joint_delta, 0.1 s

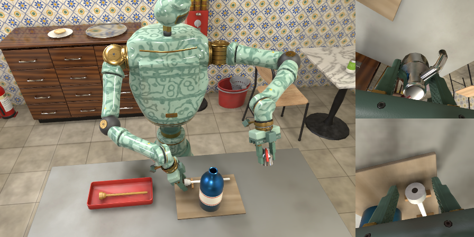R joints 49 12 -63 77 -144 85 117, 463 28 27, 0 43 -90, -100 0 0, 56. L joints 104 61 -108 108 89 -79 94, 530 340 223, 46 10 -88, -31 95 -5, 45. Torso joints 432. Base. Camera 1180 -52 991, -77 6 -64, 9 100 -1

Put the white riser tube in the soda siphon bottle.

R499501500501500500500472 L500500500501500499501490 B500500500
